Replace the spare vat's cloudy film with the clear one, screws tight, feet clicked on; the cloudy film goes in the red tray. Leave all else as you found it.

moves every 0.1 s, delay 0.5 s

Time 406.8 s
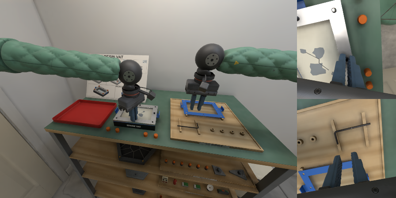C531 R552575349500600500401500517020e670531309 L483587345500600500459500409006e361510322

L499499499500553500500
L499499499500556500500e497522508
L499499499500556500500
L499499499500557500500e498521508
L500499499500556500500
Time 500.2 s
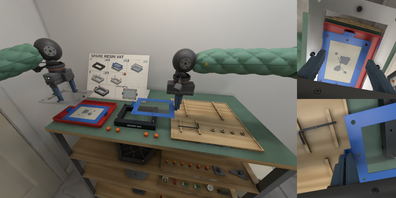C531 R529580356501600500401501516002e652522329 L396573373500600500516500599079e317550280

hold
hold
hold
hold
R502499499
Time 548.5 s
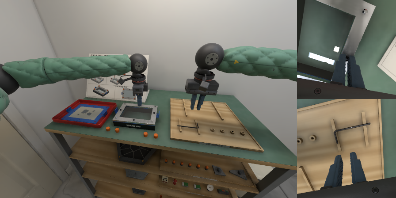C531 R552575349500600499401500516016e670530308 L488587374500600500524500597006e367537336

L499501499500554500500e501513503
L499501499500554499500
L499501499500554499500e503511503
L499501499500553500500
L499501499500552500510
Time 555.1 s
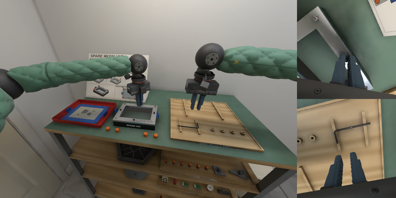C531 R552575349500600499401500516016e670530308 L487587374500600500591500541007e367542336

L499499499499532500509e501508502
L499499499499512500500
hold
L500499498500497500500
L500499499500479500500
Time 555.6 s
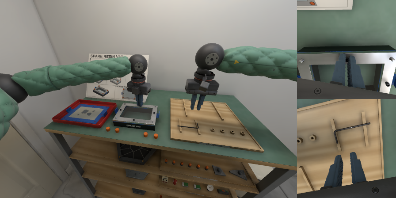C531 R552575349500600499401500516016e670530308 L487588374500600501582500443007e368548337

L499499499500459500500
L499498499501449500500e499494499
L499498499501447500500
L499498499500446499500e500493499
L499499499500447499500
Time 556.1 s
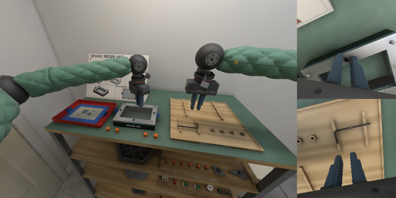C531 R552575349500600499401500516016e670530308 L488588374500600500574500432016e368547338

L499498499500446500500
L500498499500446500500e504493501
L500499499500446500500
L499499499500446500500e502492500
L499498499500447500500
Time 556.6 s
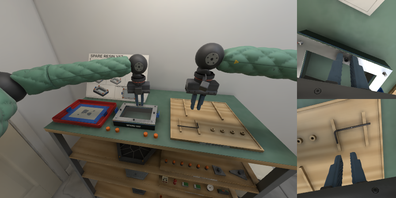C531 R552575349500600499401500516016e670530308 L487588375501600500598499522016e367543336

L499498499500446500500e501491499
L499499498500446499500
L499498499500446499500e502491499
L499498499500446500500
L500498499500446500500
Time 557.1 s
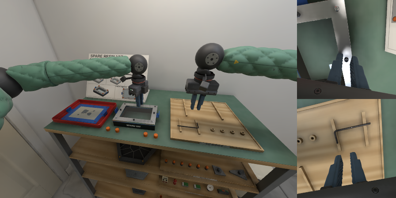C531 R552575349500600499401500516016e670530308 L487588375500600500533500594016e367537336

L500499499500446500500e504491500
L499498499500446500500
L499498498500446499500e502489498
L499498499500447499500
L499498499500447500500e503490499
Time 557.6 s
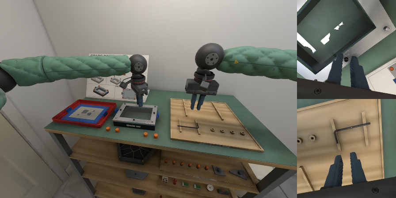C531 R552575349500600499401500516016e670530308 L487588374500600500437500578016e368531334

L499499499500446500500
L499499499500444500500e506487499
L499499499500443500500
L500497499500443500500e505486498
L500498498500446499484
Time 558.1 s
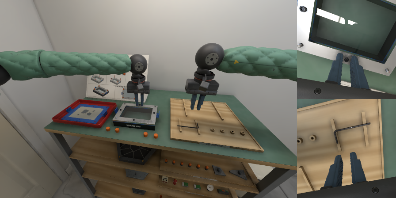C531 R552575349500600499401500516016e670530308 L487588375500600500401500487016e369524332

L499498499500463500500
L499499499500485500500
hold
hold
L499499499501500500500
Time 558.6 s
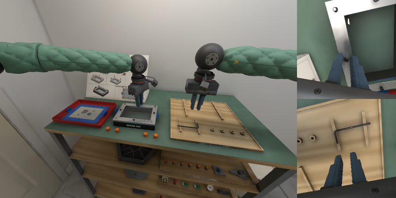C531 R552575349500600499401500516016e670530308 L488587375500600500462500408016e370515330

hold
hold
L499499499500523500500e501507504
L499499499500547500500
L499499499500556500500
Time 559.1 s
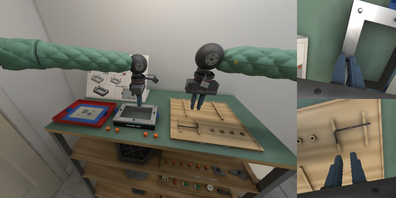C531 R552575349500600499401500516016e670530308 L487587375500600500484500401007e370514330

L500499499500557500500e498520507
L500499499500554500500
L500499499500553500500e501518507
L500499499500554500500
L500499499500554499500e500518506
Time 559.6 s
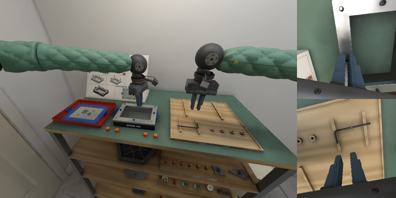C531 R552575349500600499401500516016e670530308 L487587374500600500434500425007e369519331

L500499499500553499500
L500499499500554500500
L500499499500554500500e501516505
L500499499500553499500
L500499499500553499500e501514504
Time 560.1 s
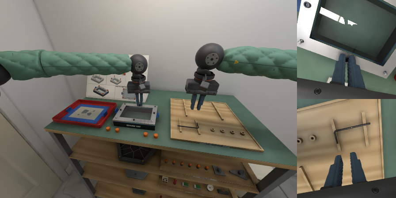C531 R552575349500600499401500516016e670530308 L488588374500600500402500517007e368527333

L500499499500554500500
L500499499501554500500
L500499499501554499500e501515504
L499499499500554499500
L499499499500553500500
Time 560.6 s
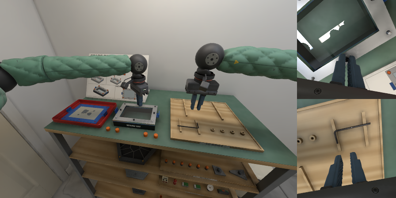C531 R552575349500600499401500516016e670530308 L488587374500600500463500593007e368533335

L499499499500553500500e503513504
L500499499500553500500
L500499499500553500500e503512504
L500499499501553499500
L499499499501553499500e503511503
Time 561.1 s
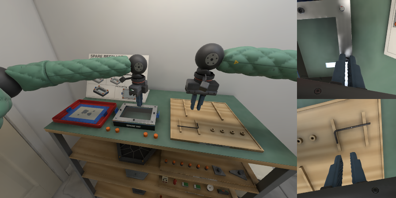C531 R552575349500600499401500516016e670530308 L487588374500600500561500579007e367540336

L499499499500554500500
L499499499500553500500
L500499499500552500510e502511503
L500499499500533500509
L500499499500513500500
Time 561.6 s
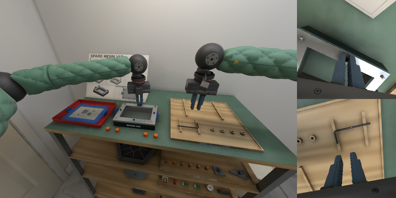C531 R552575349500600499401500516016e670530308 L488588374500600500600500490007e368545337

hold
L499499498500497499500
L499499498500479499500
L499498499500459500500e500497500
L499498499500448500500
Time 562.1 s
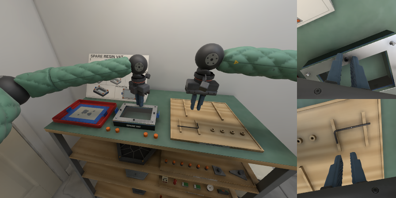C531 R552575349500600499401500516016e670531308 L488588375500600500569500428016e368548338

L499498499500446500500e502493500
L499498499500446500500
L499498499500447500500e502492500
L499499499500447500500
L499498499500446500500e502493500
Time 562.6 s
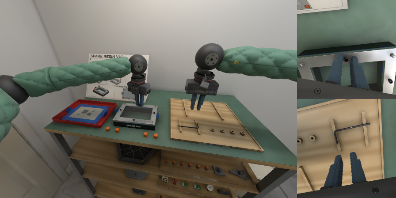C531 R552575349500600499401500516016e670530308 L488588374500600500596500471016e368546337

L500499499500447500500
L500499499500447500500e502493500
L499498499500447500500
L499498499500447500500e502493500
L499498499500446500500
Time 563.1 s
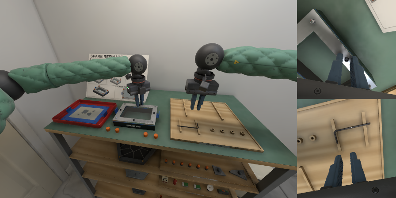C531 R552575349500600499401500516016e670530308 L487588374500600500574500567016e367541336

L499498499500446500500e502490499
L499499499500447500500
L500498499500447499500e504491500
L499498498500447499500
L499498498500446500500e503490499
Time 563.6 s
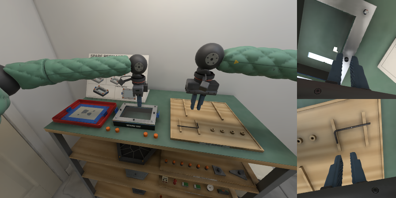C531 R552575349500600499401500516016e670530308 L488588375500600500481500598016e367535335

L499499499500447500500
L500498500500446500500e504490500
L499499499500446500500
L499499498500447500500e504489499
L499498498500446499500
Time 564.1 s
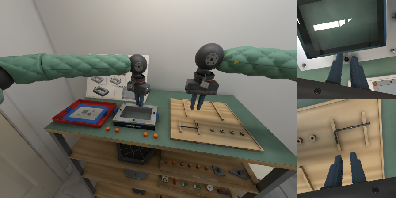C531 R552575349500600499401500516016e670530308 L488588374500600500407500536016e368528333

L499498499500444499500e505487498
L499498499500445500500
L500498499500446500484
L499499499500463500500e506492500
L499499499500486500500
